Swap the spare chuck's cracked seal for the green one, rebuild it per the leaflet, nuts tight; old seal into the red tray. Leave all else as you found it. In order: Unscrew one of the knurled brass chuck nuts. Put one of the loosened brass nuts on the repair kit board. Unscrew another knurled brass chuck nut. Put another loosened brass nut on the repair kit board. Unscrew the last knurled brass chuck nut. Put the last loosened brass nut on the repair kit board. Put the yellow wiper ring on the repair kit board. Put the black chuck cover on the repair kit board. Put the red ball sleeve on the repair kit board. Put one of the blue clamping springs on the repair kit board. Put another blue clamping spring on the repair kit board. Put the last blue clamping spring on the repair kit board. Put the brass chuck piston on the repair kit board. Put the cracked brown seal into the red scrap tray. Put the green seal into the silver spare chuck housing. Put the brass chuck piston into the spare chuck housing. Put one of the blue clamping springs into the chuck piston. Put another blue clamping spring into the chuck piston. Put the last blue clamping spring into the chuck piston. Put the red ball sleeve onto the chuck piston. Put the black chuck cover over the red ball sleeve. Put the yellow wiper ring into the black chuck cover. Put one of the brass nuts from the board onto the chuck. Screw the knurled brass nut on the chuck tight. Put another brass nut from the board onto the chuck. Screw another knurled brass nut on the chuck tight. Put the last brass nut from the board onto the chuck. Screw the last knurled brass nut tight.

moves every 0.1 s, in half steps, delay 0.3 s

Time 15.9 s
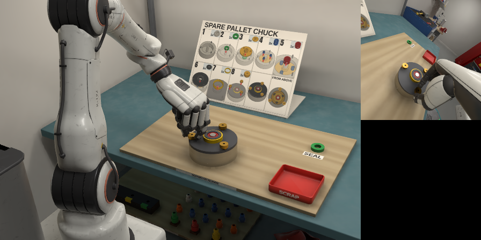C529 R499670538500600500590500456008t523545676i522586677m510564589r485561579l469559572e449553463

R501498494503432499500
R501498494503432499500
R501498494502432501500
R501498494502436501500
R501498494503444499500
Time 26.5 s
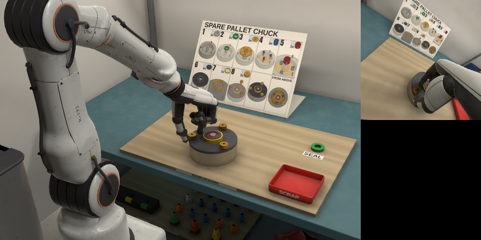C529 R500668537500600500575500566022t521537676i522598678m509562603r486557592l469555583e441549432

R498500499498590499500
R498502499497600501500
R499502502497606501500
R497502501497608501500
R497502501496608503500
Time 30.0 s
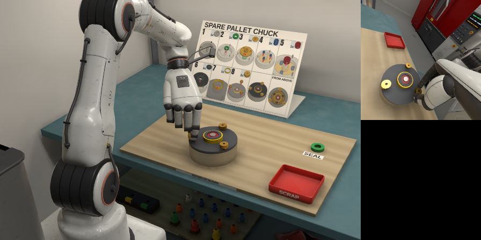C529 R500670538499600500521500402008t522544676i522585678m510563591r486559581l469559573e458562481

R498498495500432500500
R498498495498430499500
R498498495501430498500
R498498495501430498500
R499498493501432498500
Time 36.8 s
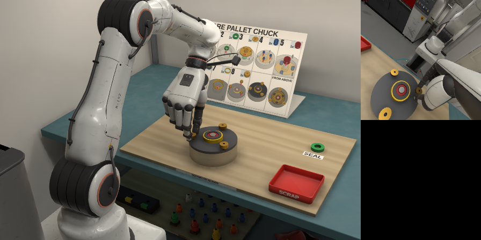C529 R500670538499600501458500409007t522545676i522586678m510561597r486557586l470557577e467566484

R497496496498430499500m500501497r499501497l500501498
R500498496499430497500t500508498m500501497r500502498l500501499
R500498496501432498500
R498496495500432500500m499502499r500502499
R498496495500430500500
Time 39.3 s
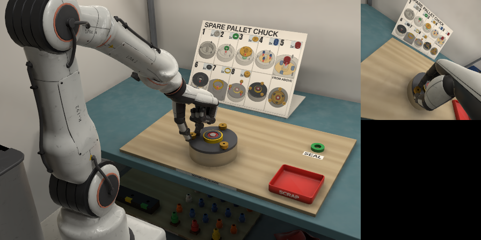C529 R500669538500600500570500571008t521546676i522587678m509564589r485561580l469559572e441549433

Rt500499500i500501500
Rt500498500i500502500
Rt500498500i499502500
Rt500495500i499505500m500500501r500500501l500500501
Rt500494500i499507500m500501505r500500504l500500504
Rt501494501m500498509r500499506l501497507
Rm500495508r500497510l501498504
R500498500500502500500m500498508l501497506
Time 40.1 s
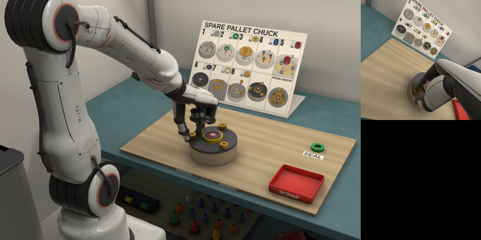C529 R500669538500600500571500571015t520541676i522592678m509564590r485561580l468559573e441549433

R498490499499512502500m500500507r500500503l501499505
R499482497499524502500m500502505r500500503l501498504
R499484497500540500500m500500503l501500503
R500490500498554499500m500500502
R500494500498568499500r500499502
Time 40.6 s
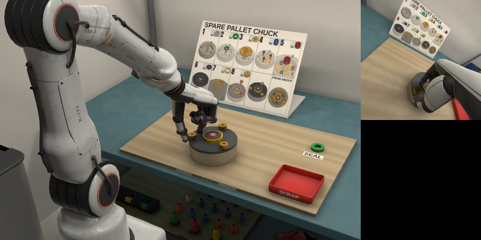C529 R500668538499600500575500566021t521536677i521597678m509561603r486558590l469556582e441549433

R500496500498582499500
R500500500498594499500
R499502502498602499500
R497502501497608501500
R497502501496610503500
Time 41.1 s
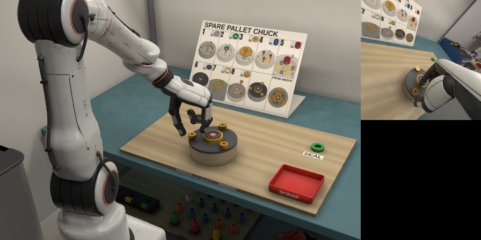C529 R500666537499600501600500510021t521536677i521597678m509561605r486557594l470556585e444549440

R497504501496610503500
R497504501496610503500
R500502500496608503500
R500502500498612504500
R500504500501612503500
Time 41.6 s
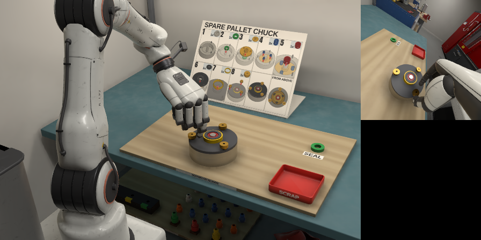C529 R500666538501600501560500420021t521536677i521597678m509561605r486557594l470556585e451555468

R501502498501608503500
R501500498501606503500t500504500i500496500
R501500498501596503500t500506500i501490500
R501502498503578504500t500506500i500494500
R501510498504558502500t500505500i500493500
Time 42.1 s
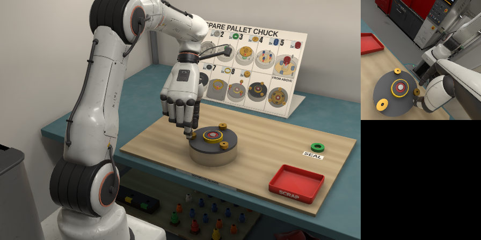C529 R499666538502600500461500408021t521537677i521597678m509561605r486557594l470556585e464565483

R501518498504536502500t500505500
R501516498504518502500t500502499i500497499
R501508498t500505498i501493498m500500498r500500498l500500498
R499502497t500503499i501497499m499500500r500501500l501500500
R501502498502498501500i501495499
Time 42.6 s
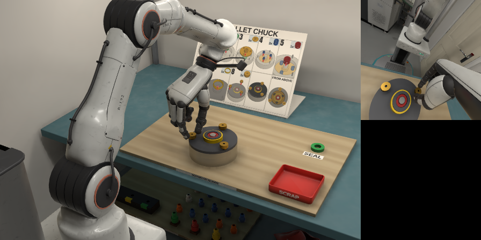C529 R500669538501600499418500443008t521545677i522588679m509561605r486557594l470556585e472566482

R501500498502492501500t500507499i501492498m500500497r500501497l501500498
R501500498500482500500t500509498i501490497m500500495r500500496l501500496
R499500497500470500500r500500496
R499500497500460500500t501508498m500500495r500500496l501501496
R499500497500446500500m500500496r500500496
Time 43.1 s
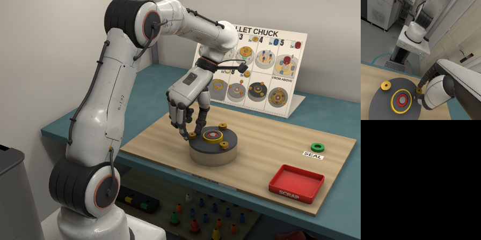C529 R500669538500600500420500440007t522546676i522587678m509562603r486558592l470556583e472566482

R499500497500436500500m500500496r500501496l500501497
R499500497499432497500m500500496r500501496l500501497
R499500497499432497500
R499500497498430499500m500500496r500501496l500501497
R499500497498432499500m500500496r499501496l500501497
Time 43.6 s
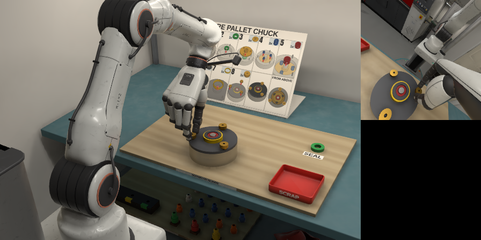C529 R500669538499600501455500410007t522546677i522586678m509562597r486558586l470557577e468566484

R499500497498432499500
R500498496499430497500i501492498m500501497r499502498l500501498
R500498496499432497500
R498498495501430498500
R500500496500432500500
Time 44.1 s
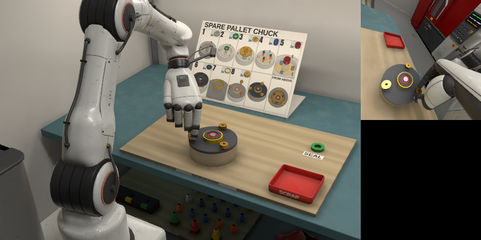C529 R500669538499600500519500402008t522545677i522586678m509563591r486559580l469559573e459562481

R500500496500432500500
R500500496501432498500
R499498493501434498500
R501498494501430498500
R501500494501432498500
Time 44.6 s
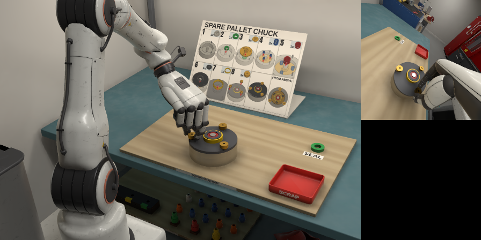C529 R500669538499600500576501435008t523545677i522585678m509564590r485560580l469559572e451555469

R501500494501432498500
R501500494502432501500
R501500494502432501500t497510497r500501499
R501500494503432499500
R504500493503434499500
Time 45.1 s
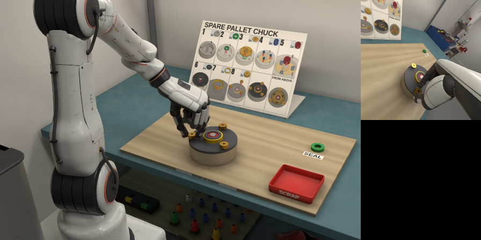C529 R500669538500600499600500495008t524545677i522585678m509564590r485560580l469559572e446550452

R504500493502438501500
R504500493502446501500
R504500493502458501500
R503500495502470501500
R503500495502482501500
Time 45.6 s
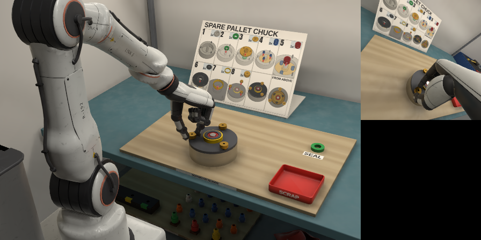C529 R500669538500600499584500554008t523546676i522586678m509564590r486561579l469559572e443549436

R503500495502492501500
hold
hold
R501498498500500500500
hold
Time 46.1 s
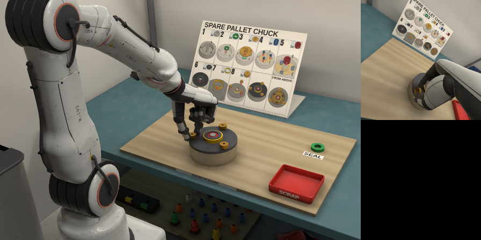C529 R500669538501600500570500571008t523546676i522587678m509564590r486561579l469559572e441549433

hold
hold
R501498498500500500500
hold
hold
hold
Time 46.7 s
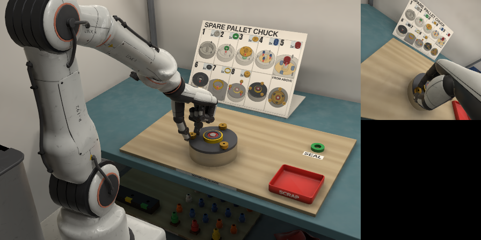C529 R500669538501600499570500572008t522546676i522587678m509564590r486561579l469559572e441549433

Rt498507498
R502500496t499503499i501496499
R506500494503504504500t500499500i500501500
R506498494503506504500r501500500l499500500
Rt500498500i499502500
Rt500498500i499502500
Rt500496500i499504500r499500500l501500500
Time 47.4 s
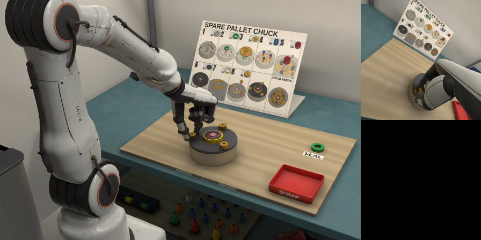C529 R500669538501600500570500572009t522545676i522587678m509564590r486561579l469559572e441549433

Rt500493500i500508500m500497505r499500504l501500504
Rm500496507r499498505l502497507
Rt499496500m500499510r500497510l502497509
Rm500500506r500499506l501499505
R501492498500510500500m500500505r500501505l500500504
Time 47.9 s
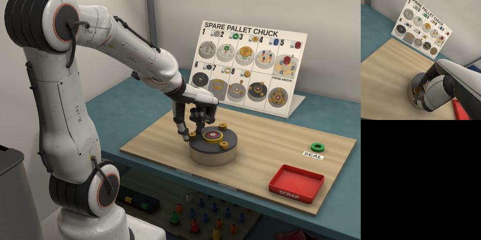C529 R500669538500600500571500571016t522540676i521593678m509563591r486561580l468559573e441549433

R501484498500522500500m500500503r500500503
R498482499500538500500m500500503r500500503l500500502
R498488499498554499500m500501503r500499502l501499502
R500494500498566499500r500499502
R500498500498582499500m499501502
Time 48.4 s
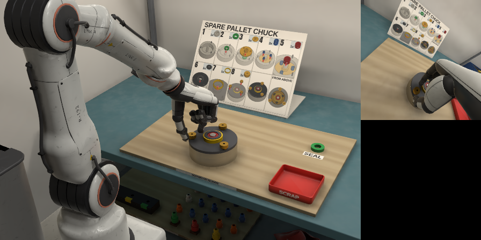C529 R500667538500600500576500565021t521536676i522598678m509560601r486559590l469557582e441549432

R500500500498594499500m499501502r500499501
R499502502497600501500
R497502501497608501500
R498502499497610501500
R498502499496610503500i499499499
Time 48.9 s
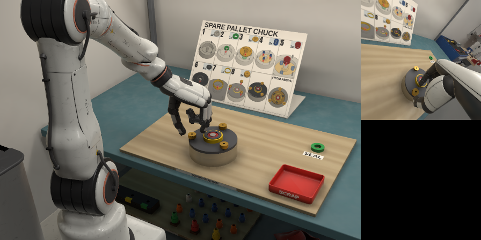C529 R500665537500600501600500503022t521536676i522598678m509561605r486557593l470556584e445549444

R498504499496612503500
R497504501498610504500i500499500
R500502500499610502500
R500502500499610502500
R500502500500610504500
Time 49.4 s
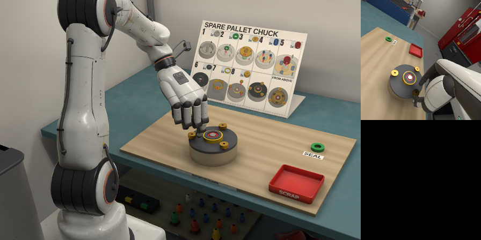C529 R500665538501600501553500415022t521536676i521597678m509562605r486557593l470556584e453557472

R501500498503606504500t500502501i499497500
R502500496503594504500t500507501i500491500
R501500498501582503500t500504500i500495500
R501510498501558503500t500506499i500493499m500500499r500500499l500500499
R501518498504538502500t500503500m500501500r500500501l500500501
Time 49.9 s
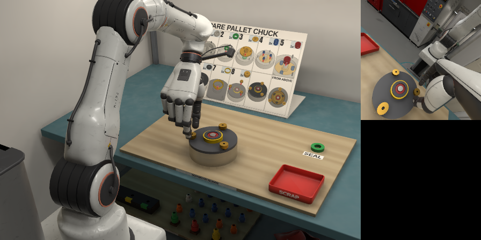C529 R500666538501600500455500411021t521537676i522597678m509562605r486557593l470556584e466566484

R499516497504520502500t500504500i500495500m500500501r500500501
R499508497t500504500i501500500m500500501l501500501
Rt500502499i501498499m499500500r500500499l501500499
R501500498502498501500t500505498i500495498m500500496r500500496l501500497
R499498497502492501500t501506498i500492498m500499495l501500496
